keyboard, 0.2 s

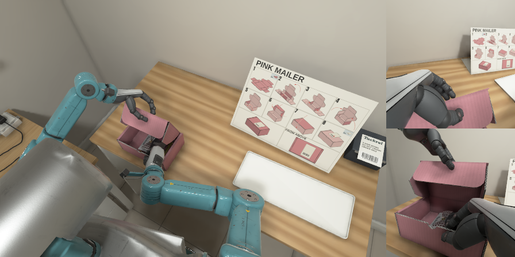R -219 803 411, -51 76 41, 49 -14 86, 0, tips 16 39 124, 21 51 126, 4 50 125. L -200 676 506, 49 74 -47, -48 -22 -85, 30, tips 18 -28 123, 21 -69 124, 4 -76 124. Base. Camera 873, -5 83 55, 100 6 0

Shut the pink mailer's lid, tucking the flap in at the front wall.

L> f5 w1 k1 j1 z26 thumb -1 7 0 index 0 -3 0
